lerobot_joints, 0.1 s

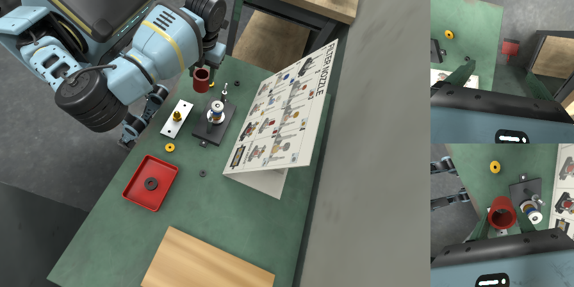R joints 144 25 -85 99 -71 100 -16, 481 -79 140, 0 1 -100, 100 5 0, 54. L joints 159 43 -95 100 -63 103 -122, 487 221 197, 0 0 -100, 0 100 0, 110. Torso joints 265. Base. Camera 674 -513 650, -10 43 -90, 90 43 10
{"right_j1.pos": 144.5, "right_j2.pos": 25.2, "right_j3.pos": -84.5, "right_j4.pos": 99.4, "right_j5.pos": -70.8, "right_j6.pos": 99.8, "right_j7.pos": -15.9, "right_grip.pos": 49, "left_j1.pos": 158.6, "left_j2.pos": 43.4, "left_j3.pos": -94.9, "left_j4.pos": 99.6, "left_j5.pos": -63.2, "left_j6.pos": 103.3, "left_j7.pos": -121.5, "left_grip.pos": 100, "t1.pos": 264.8, "forward.pos": 0.0, "left.pos": 0.0, "turn_left.pos": 0.0}

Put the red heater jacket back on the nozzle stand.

{"right_j1.pos": 145.5, "right_j2.pos": 25.2, "right_j3.pos": -83.9, "right_j4.pos": 90.6, "right_j5.pos": -71.5, "right_j6.pos": 103.6, "right_j7.pos": -23.9, "right_grip.pos": 43, "left_j1.pos": 158.6, "left_j2.pos": 43.4, "left_j3.pos": -94.9, "left_j4.pos": 99.7, "left_j5.pos": -63.2, "left_j6.pos": 103.3, "left_j7.pos": -121.5, "left_grip.pos": 100, "t1.pos": 264.8, "forward.pos": 0.0, "left.pos": -0.1, "turn_left.pos": 0.0}
